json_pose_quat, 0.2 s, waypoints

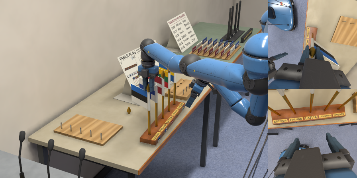R 464 -335 953, 42 -13 -90, 2 -99 15, 94. L 640 -159 1059, -3 1 -100, 100 -8 -3, 24. Base. Camera -32 1555 1865, 37 -84 -40, -92 -40 -1
{"right": {"position": [0.464, -0.335, 0.953], "rotation": [0.070, 0.975, 0.024, 0.212], "gripper": 0.094}, "left": {"position": [0.640, -0.159, 1.059], "rotation": [0.013, -0.735, -0.678, 0.008], "gripper": 0.024}, "base": [0.000, 0.000, 0.000]}

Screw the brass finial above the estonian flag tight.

{"right": {"position": [0.464, -0.335, 0.954]}, "left": {"position": [0.640, -0.159, 1.060], "rotation": [0.012, -0.875, -0.483, 0.010], "gripper": 0.000}}
